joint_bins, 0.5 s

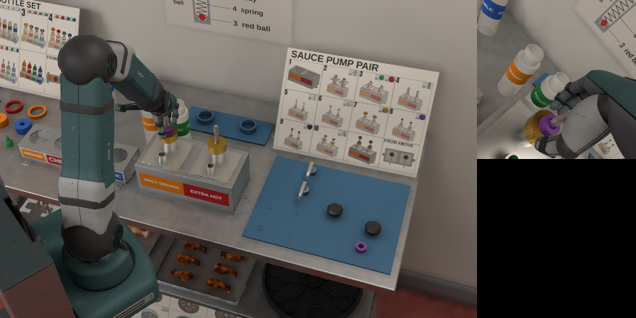R joints -40 18 127 -1 0, 424 327 187, 0 0 -100, 77 64 0, 44, tips 15 17 124, 22 76 125, 4 75 125. Torso joints 673. Base. Camera -166 -826 1350, 41 57 -71, 80 -61 -3

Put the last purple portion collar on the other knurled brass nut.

128 116 126 142 128 113 128 128 128 128 127 128 128 128 128 128 128 128 128
